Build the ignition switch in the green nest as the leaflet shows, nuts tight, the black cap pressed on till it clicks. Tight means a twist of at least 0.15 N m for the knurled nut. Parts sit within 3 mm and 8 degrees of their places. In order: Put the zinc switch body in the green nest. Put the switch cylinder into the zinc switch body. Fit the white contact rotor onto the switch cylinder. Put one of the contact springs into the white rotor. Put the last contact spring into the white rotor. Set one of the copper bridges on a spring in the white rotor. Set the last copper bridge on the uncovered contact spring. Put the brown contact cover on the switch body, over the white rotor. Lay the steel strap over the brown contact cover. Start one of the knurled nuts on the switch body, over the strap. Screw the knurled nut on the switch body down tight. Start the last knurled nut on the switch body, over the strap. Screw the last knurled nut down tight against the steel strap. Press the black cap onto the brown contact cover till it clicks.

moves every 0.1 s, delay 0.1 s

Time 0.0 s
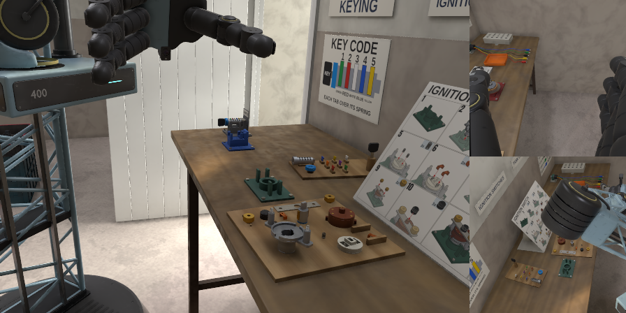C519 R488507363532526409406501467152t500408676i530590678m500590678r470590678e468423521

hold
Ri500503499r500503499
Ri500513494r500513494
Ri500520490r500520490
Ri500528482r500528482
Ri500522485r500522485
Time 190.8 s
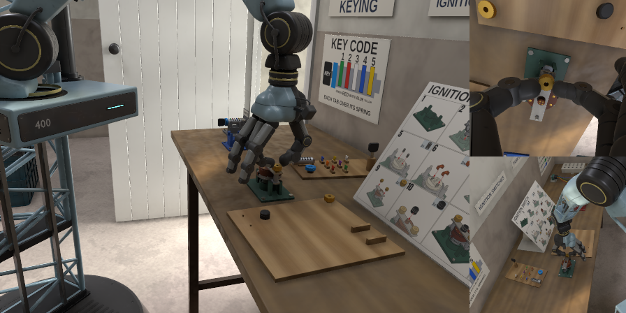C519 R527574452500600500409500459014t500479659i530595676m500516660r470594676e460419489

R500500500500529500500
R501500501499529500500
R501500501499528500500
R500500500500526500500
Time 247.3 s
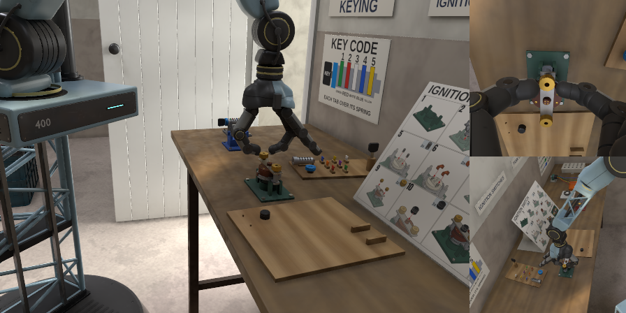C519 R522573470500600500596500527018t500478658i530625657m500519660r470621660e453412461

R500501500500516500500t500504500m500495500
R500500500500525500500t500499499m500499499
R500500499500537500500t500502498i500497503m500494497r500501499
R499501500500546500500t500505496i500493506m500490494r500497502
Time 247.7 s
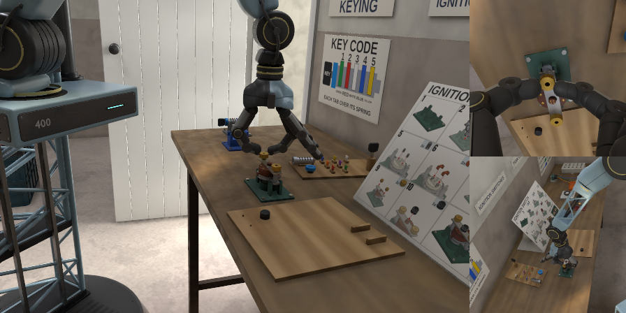C519 R522573470500600500600500498014t500480658i530625657m500517660r470621660e453412464

R499500500499551500500t500506496i500493506m500489494r500494505
R499500500499551500500t500507496i500492506m500488494r500493505
R500500500499551500500i500492506r500495504
R500500500499551500500i500492506r500495503
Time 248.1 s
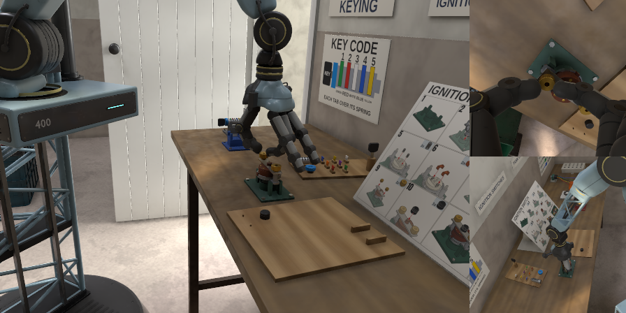C519 R522574470500600500579500438014t500479658i530618663m500517660r470614666e453412472

R500500500499551500500i500492505r500494504
R499500500499551500500i500492505
R500500500499552500500i500492505r500495503
R500500500499552500500i500492505
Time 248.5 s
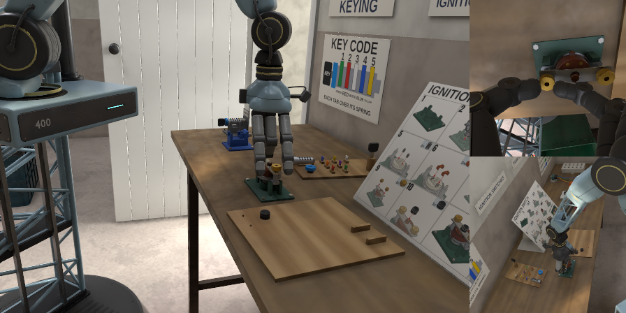C519 R521574470500600500506500400014t500479658i530607670m500517660r470607671e453412482

R500500500499551500500i500492504
R499500500499551500500r500497502e499505528
R499500500499551500500
R500500500499551500500i500496502
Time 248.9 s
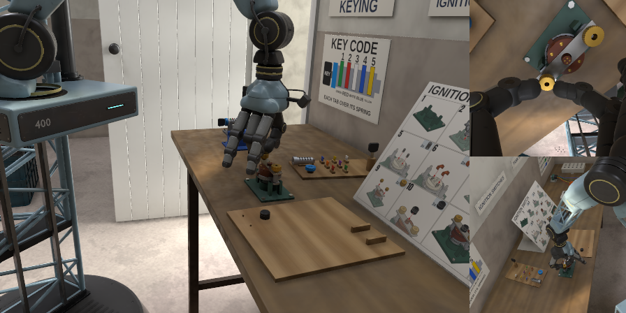C519 R521574470500600500435500424014t500479658i530598675m500517660r470603673e453414492

R500500500499551500500r500500499
R500500500499551500500
R500501501499551500500r500500499
R500501500499548500500r500496502
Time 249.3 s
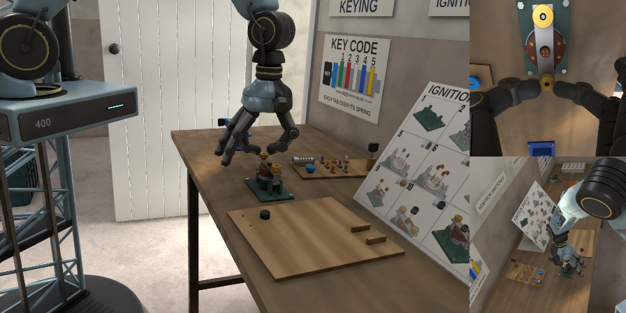C519 R521574470500600500401500489014t500479658i530595676m500517660r470602673e453417503

R500500500499530500500r500493503
R500500500500511500500
hold
hold
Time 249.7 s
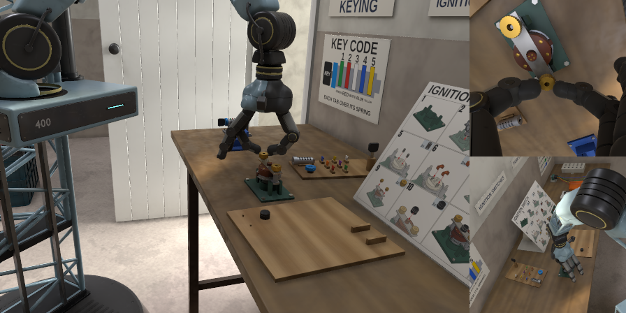C519 R521574471500600500403500525014t500479658i530595676m500517660r470596676e454420510

Rt500505497m500491495
R499500499500499500500t500502499m500497498
R499500499500496500500t500499500m500501500
R500500499500492500500
R500500499500484500500t500499500m500502500
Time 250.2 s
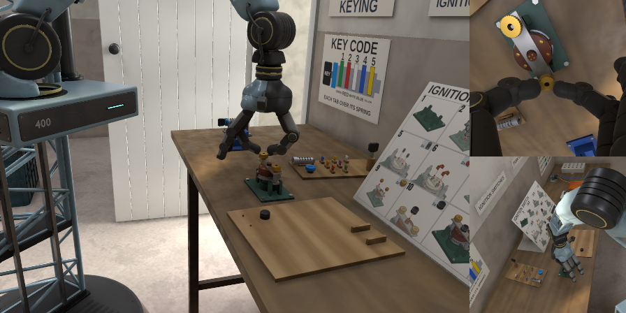C519 R521574470500600500403500523014t500479658i530595676m500517660r470595676e453420509

R500500500500475500500t500498500i500505497m500503500r500506497
R499499500500463500500t500497500i500517491m500504500r500517491
R499499499500453501500i500519489r500520488
R500500499501449500500i500518488r500519488
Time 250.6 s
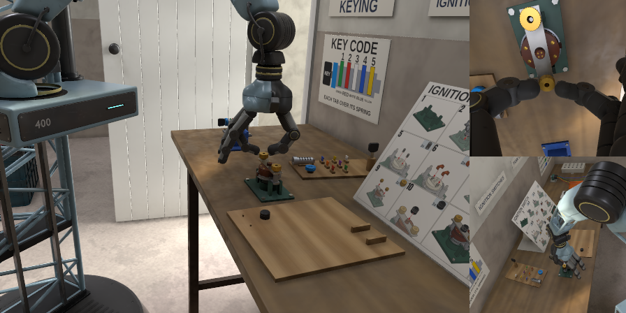C519 R521574470500600500401500487019t500478658i530600674m500520660r470601673e453418504

R501500499501449500500i500513490r500514490
R500499499501449500500i500511491r500510493
R500499500501448500500i500508494r500506495
R500500500501448500500
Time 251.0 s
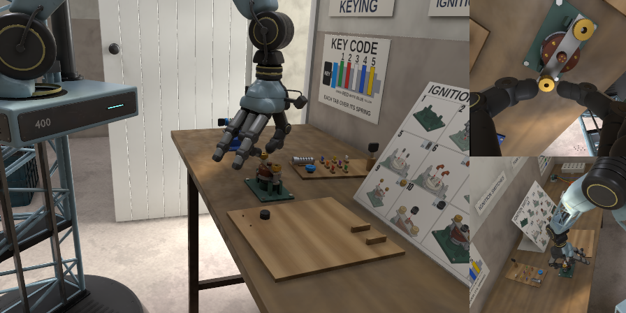C519 R521574470500600499437499423022t500476657i530620661m500521660r470622660e453415494

R500500499501449500500
R500500499501449500500r500502498
R501500500501449500500
R501500500501449500500
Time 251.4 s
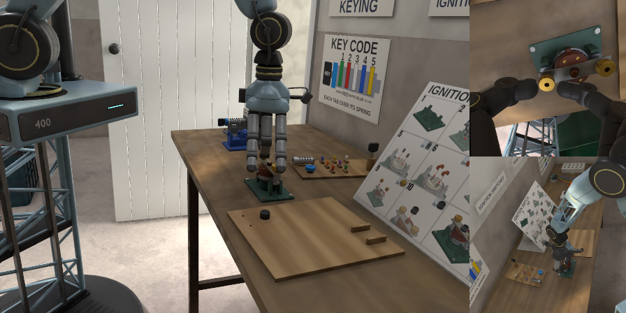C519 R521574470500600500508500400022t500476658i530625657m500521660r470623659e453413483

R500500500501449500500r500503497
R500500500501449500500
R500500500501449500500
R500500500501449500500
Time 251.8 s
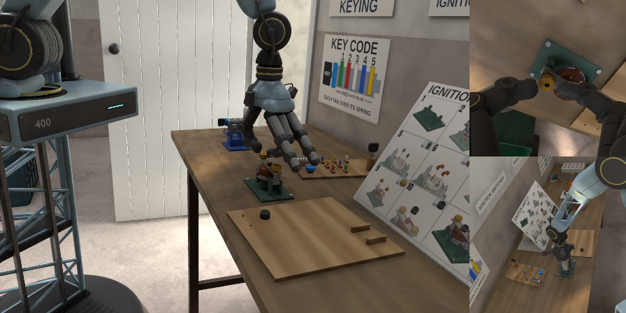C519 R522574470500600500574500433022t500476658i530624657m500521660r470622659e453412474

R500500499501449500500
R500499499501449500500
R500500500501452500500
R500500500500470500500
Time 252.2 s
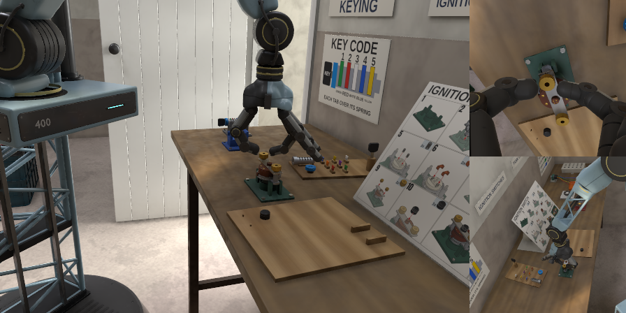C519 R522574470500600500600500502022t500476658i530624657m500521660r470622659e453412465

R500500500500489500500
hold
hold
Rt500502500m500498500r500503498
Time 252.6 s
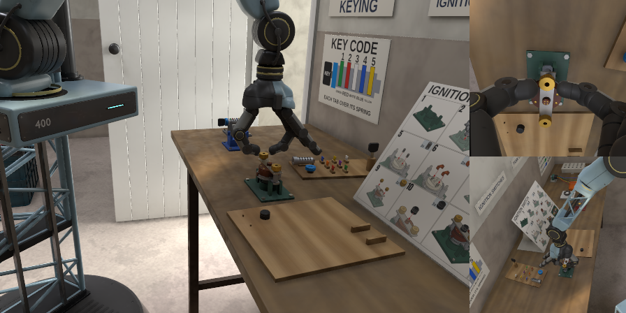C519 R522574470500600500596500529022t500476658i530624657m500521660r470622659e453412461

R500500501500502500500t500505500m500495500
R500500500500505500500
R500500500500508500500t500504500m500495500
R500500500500516500500t500499500m500495500
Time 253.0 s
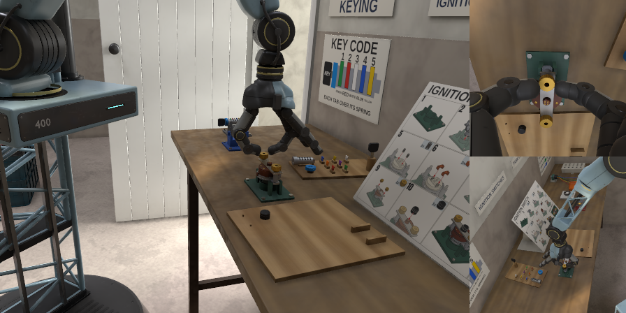C519 R522574470500600500597500526016t500479658i530624657m500518660r470624657e453412462

R500500500500525500500t500500499m500498499
R500500500499537500500t500503498i500497502m500494496r500495504
R499500500499546500500t500506496i500493506m500491494r500493506
R499500500499551500500t500507496i500493506m500490494r500493506
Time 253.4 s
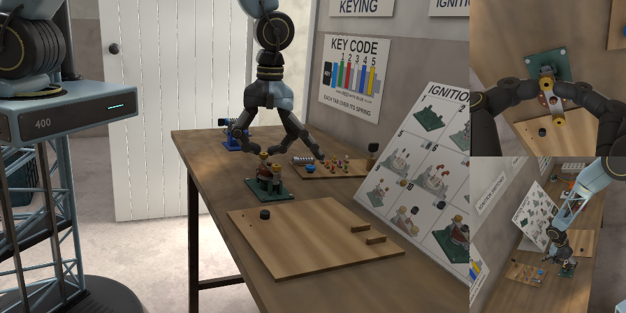C519 R522574470500600500600500490014t500479658i530624658m500516660r470624657e453412466

R499500499499552500500t500508496i500492506m500488494r500492506
R500500500499551500500i500492506r500492506
R500500500499551500500i500492506r500492506
R500500500499551500500i500492505r500492505
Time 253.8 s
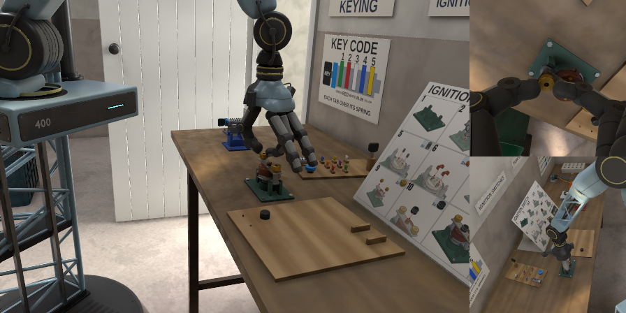C519 R522574470500600500573500431014t500479658i530615665m500516660r470616664e453412475

R499500500499551500500i500492505r500492505
R499500500499551499500i500494504r500492505
R500500500499551499500i500493504r500492505
R500500500499551500500r500492504
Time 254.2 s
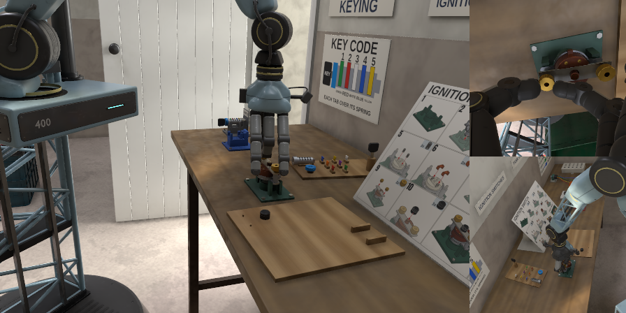C519 R522574470500600500497500400014t500479658i530606671m500516660r470605671e453413485

R500500500500551500500i500497501
R500500500499551500500i500498501
R500500500499552500500i500497501r500497501
R500501501499552500500
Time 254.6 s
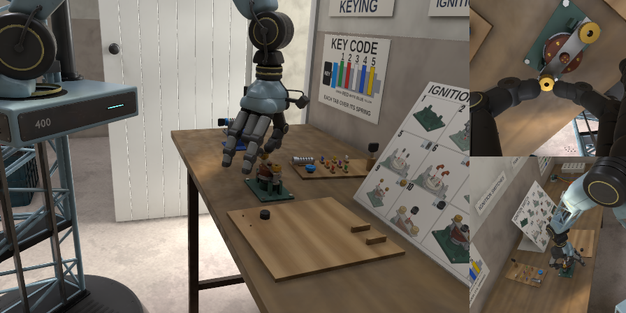C519 R521574470500600500429500430014t500479658i530600674m500516660r470597675e453415494

R500500500499551500500
R500500500499551500500i500497501
R500501501500548500500
R500501501500530500500
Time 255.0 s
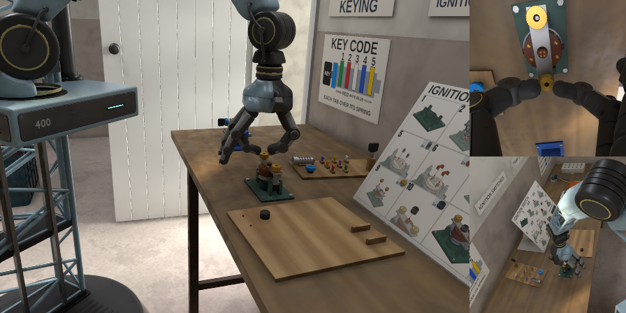C519 R521574470500600500400500498014t500479658i530597675m500516660r470595676e454418505

R500500500500511500500
hold
hold
Rt500506497m500491495
R500500500500498500500t500502499m500497498
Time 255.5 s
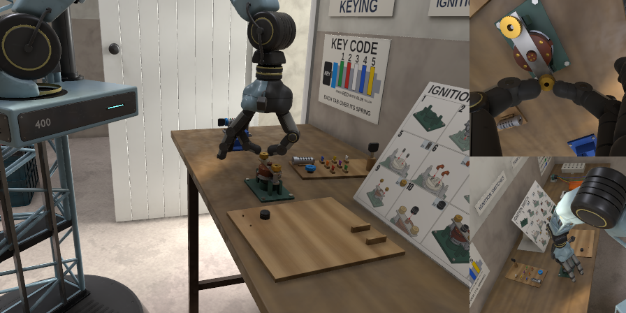C519 R521574470500600500403500525014t500479658i530595676m500516660r470595676e454420509

R500500500500496500500t500499500m500501500
R500500499500492500500
R499500499500484500500t500498500m500501500
R499500499500475500500t500498500m500502500
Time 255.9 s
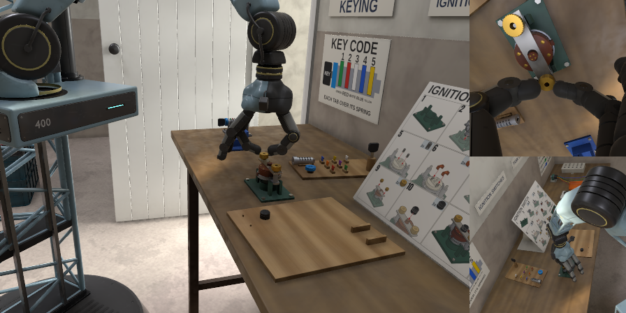C519 R522574470500600500402500519015t500479658i530595676m500517660r470595676e454419508

R500499499500463500500t500496500i500507497m500505500r500507497
R500499499500453500500t500498500i500516491r500518490
R500500499501449500500i500517490m500503500r500520488
R500500499501449500500i500516490r500518488
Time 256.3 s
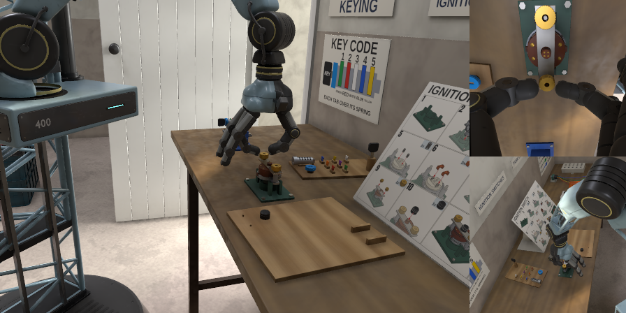C519 R521574470500600499405500468021t500476658i530601673m500521660r470602673e453417501

R501499499501449500500i500514490r500513490
R500500500500449500500i500511492r500510493
R500500500501449500500i500508493r500506495
R500500499501448500500
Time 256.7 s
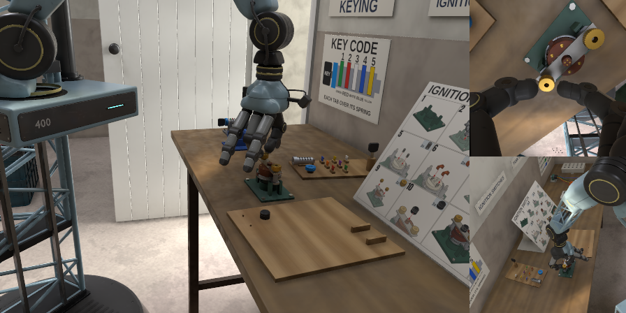C519 R522574470500600500445500417023t500476657i530618662m500522661r470619661e453414491

R500500499501448500500r500502499
R500500500501449500500i500502499
R500499500501449500500
R501499500501449500500
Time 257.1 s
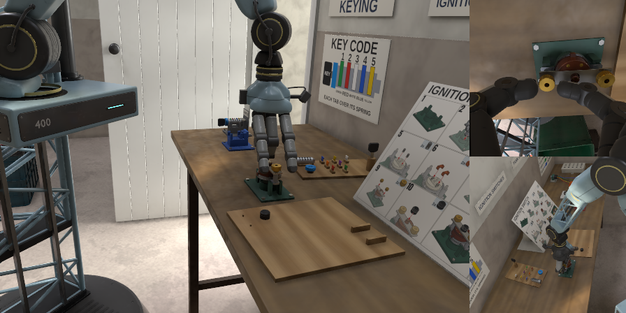C519 R522574470500600500518500402023t500476658i530624657m500522661r470624657e453412481

R500500500500449500500
R500500500500449500500
R500500500501449500500
R500500499501449500500
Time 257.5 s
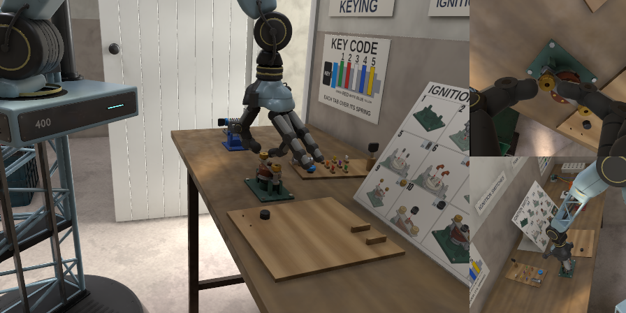C519 R522574470500600499580499441023t500476658i530625657m500522661r470625657e453412472

R500500499501449500500
R499500500501452500500
R500500500501470500500
R500500500500489500500
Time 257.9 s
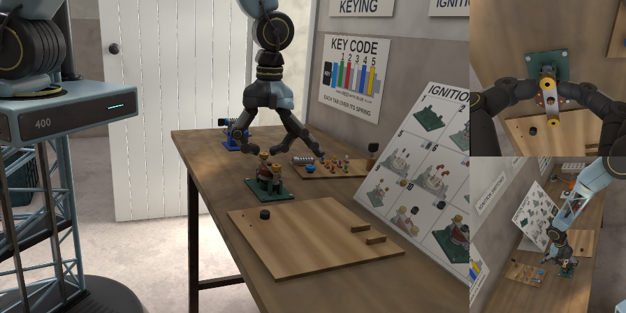C519 R522574470501600500598499520023t500476658i530625657m500522661r470625657e453412462

hold
hold
R500500500500502501500t500502500m500498499
R501500500500503501500t500505500m500494499
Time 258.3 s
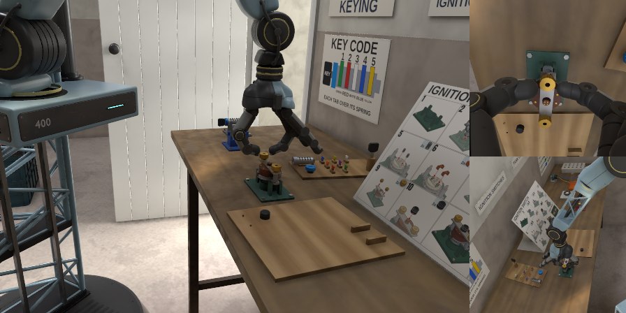C519 R522574470501600500596499530023t500476658i530625657m500522661r470625657e453412461

R501500500500505501500
R500500500500508500500t500504500m500495500
R499500500500516500500t500499500m500496500
R499500500500525500500t500500499i500499501m500498499
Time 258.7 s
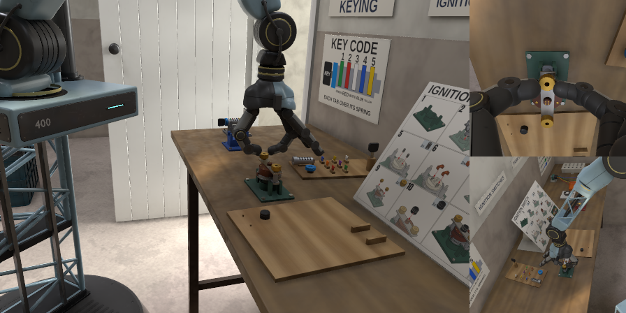C519 R522574470499600500597501524015t500479658i530625657m500517660r470625657e454412462

R499500499500537500500t500503498i500496503m500494497r500495504
R499500500499546500500t500506496i500493506m500491494r500493506
R499500500499551500500t500507496i500493506m500490494r500493506
R499500500499552500500t500508496i500492506m500488494r500492506
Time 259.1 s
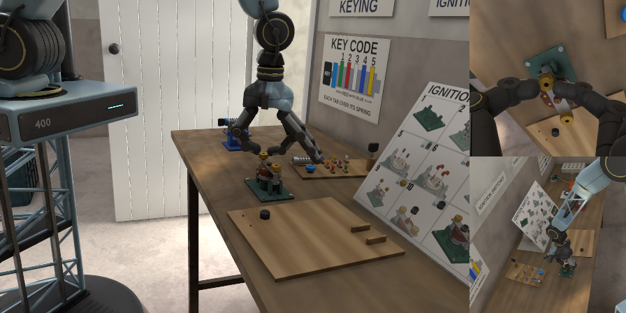C519 R522574470500600500596500472014t500479658i530621660m500516660r470621660e453412468

R499500499499551500500i500492506r500492506
R500500500499551500500i500492506r500492506
R500500500499551500500i500492505r500492505
R499500500499551500500i500492505r500492505
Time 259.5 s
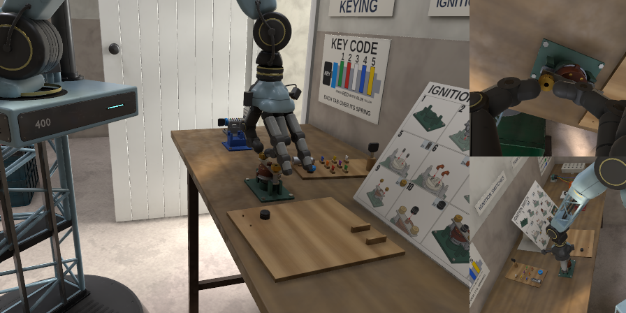C519 R522574470500600500550501414014t500479658i530612667m500516660r470612667e453412477

R499500500499551500500i500493504r500492505
R499500500499551500500i500493504r500492505
R500500500499551499500
R500500500499551499500i500495503r500496502
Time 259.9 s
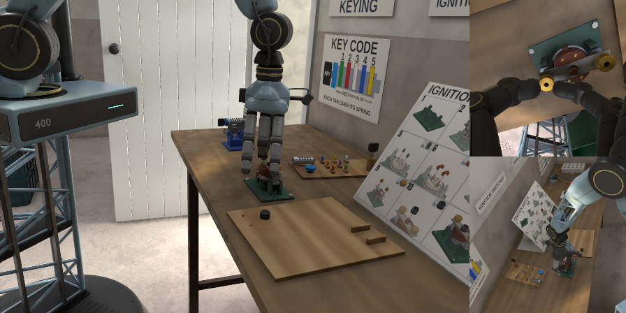C519 R521574470500600500478500403014t500479658i530604672m500516660r470603673e453413486

R500500500499551500500
R500500500499551500500
R500500500499552500500r500498500
R499500501499552500500
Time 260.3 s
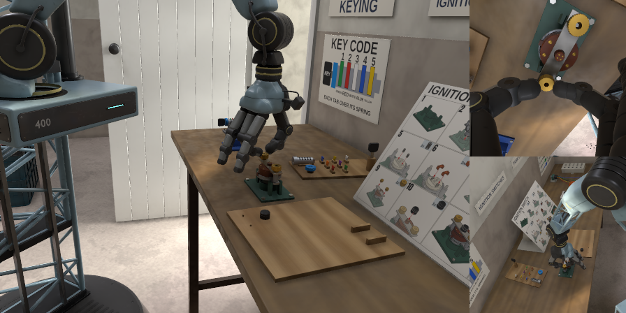C519 R521574470501600500417501444014t500479658i530599675m500516660r470599675e453415496

R500500501499551500500r500497501e500511531
R500500501500547500500
R500500500500530500500
hold
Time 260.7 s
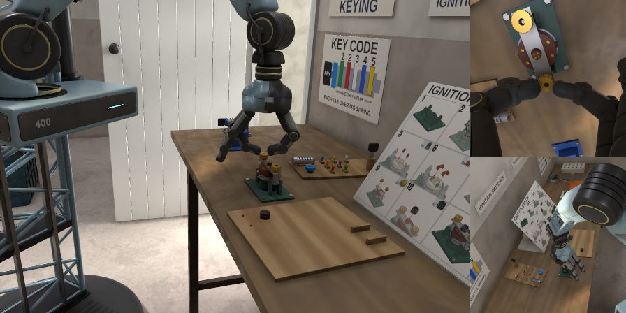C519 R521574470500600500401500515014t500479658i530599675m500516660r470596676e453419508

hold
R500500500500500500500
hold
R500500499
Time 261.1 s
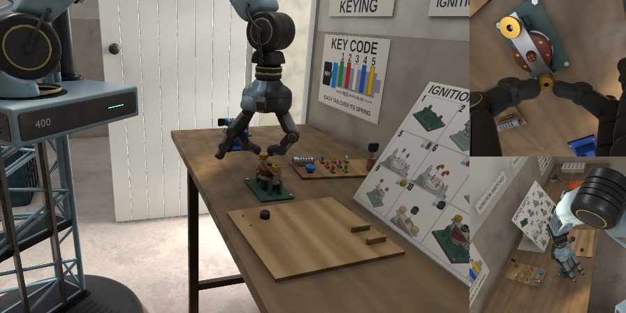C519 R521574471500600500403500525014t500479658i530599675m500516660r470596676e454420510

hold
hold
Rt500504498m500492496r500499500
R500500500500499500500t500501500m500499500r500499500
R500500500500496500500t500499500m500501500r500501500
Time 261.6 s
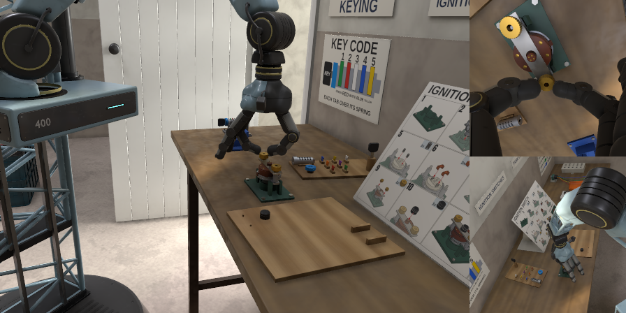C519 R521574470500600500403500525014t500479658i530599675m500516660r470595676e454420510

R500500499500492500500r500501500
R500500499500484500500t500498500m500502500
R500500500500475500500t500498500m500502500
R499500500500463500500t500496500m500504500
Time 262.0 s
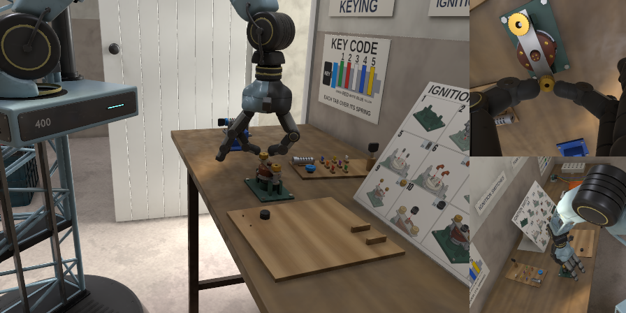C519 R521574470500600500401500512016t500478658i530599675m500517660r470596676e454419508

R500500499500453500500t500498500i500513492m500504500r500514492
R500500499501449500500t500499500i500519488r500517490
R500500499501449500500i500519487r500517490
R500499499501449500500i500512491r500515490
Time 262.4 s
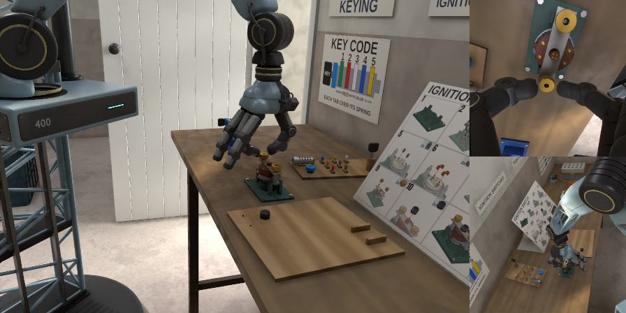C519 R521574470501600500418500443023t500476658i530613667m500521661r470608669e453416498

R500499499501448500500i500506495r500512491
R501499500501448500500r500509492
R500500500500449500500r500506495
R500500500500449500500i500505496
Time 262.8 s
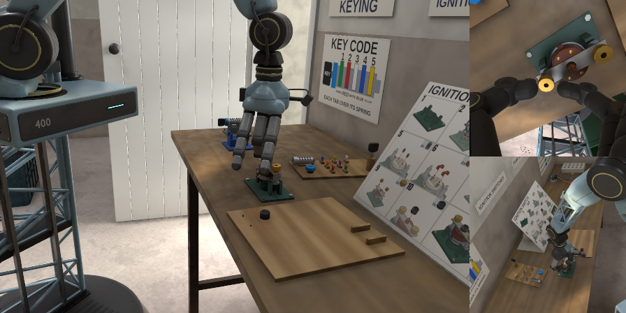C519 R522574470501600500480500402023t500476658i530620661m500522661r470622659e453413487

R500500500501449500500i500504496
R501500499501449500500
R500500499501449500500i500502498
R500500500501449501500
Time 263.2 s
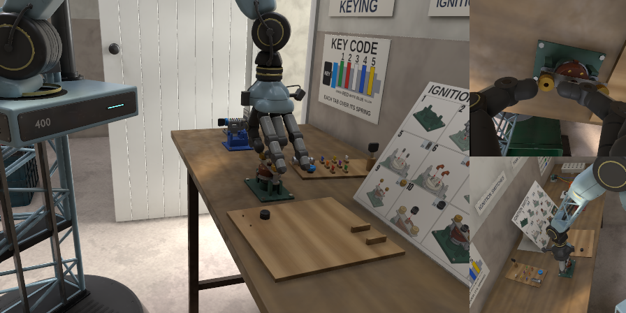C519 R522574470501600500544500410023t500476658i530623658m500522661r470625657e453412478

R500499500501449501500
R501500500501449500500
R500500500501449500500
R500500500501449500500
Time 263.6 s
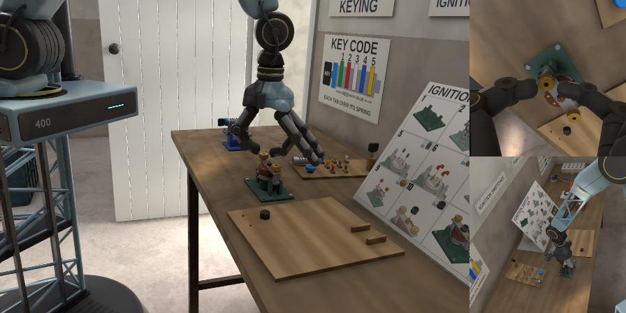C519 R522574470500600500597500474023t500476658i530625657m500522661r470625657e454412469

R501500501501452500500
R500500500500470500500
R500500500500489500500
hold
